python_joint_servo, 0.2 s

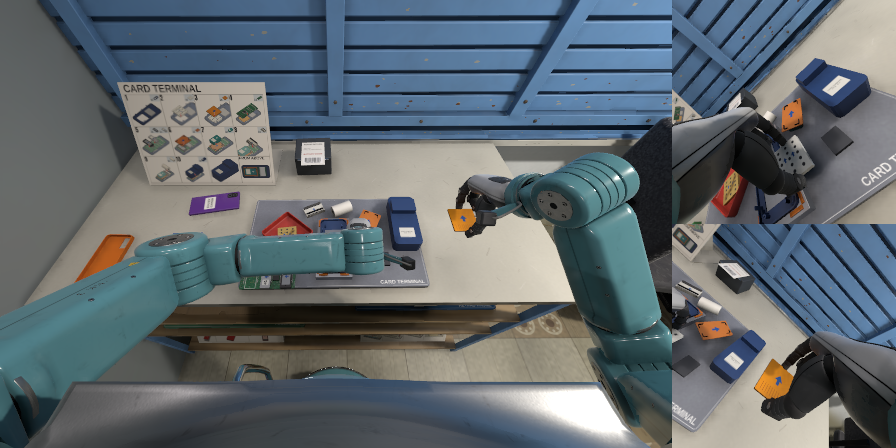R joints 19 35 -9 135 28 -101 29, 423 -264 197, 1 0 -100, 100 1 1, 34, tips 15 13 125, 15 80 125, 7 43 68. L joints 55 5 -86 96 13 -92 87, 420 -56 67, 2 -1 -100, -100 -1 -2, 33, tips 15 -13 124, 15 -80 126, 6 -44 66. Torso joints 372. Base. Head 0 54. Camera 120 0 598, 58 0 -81, 0 -100 0
right.servo_j([0.327, 0.606, -0.153, 2.349, 0.491, -1.756, 0.514])
right.gripper.move(0.034)
right.move_thumb(0.015, 0.013, 0.125)
right.move_index(0.015, 0.080, 0.125)
right.move_middle(0.007, 0.043, 0.068)
left.servo_j([0.956, 0.084, -1.500, 1.679, 0.219, -1.613, 1.522])
left.gripper.move(0.033)
left.move_thumb(0.015, -0.013, 0.124)
left.move_index(0.015, -0.080, 0.126)
left.move_middle(0.006, -0.044, 0.066)
torso.move(0.372)
base.move(0.000, 0.000, 0.000)
head.move(0.001, 0.949)

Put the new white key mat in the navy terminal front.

right.servo_j([0.326, 0.606, -0.154, 2.347, 0.489, -1.754, 0.513])
right.gripper.move(0.020)
right.move_thumb(0.015, 0.017, 0.124)
right.move_index(0.015, 0.076, 0.125)
left.servo_j([0.954, 0.225, -1.486, 1.814, 0.234, -1.614, 1.508])
left.gripper.move(0.018)
left.move_thumb(0.015, -0.022, 0.124)
left.move_index(0.016, -0.072, 0.125)
left.move_middle(0.006, -0.044, 0.064)
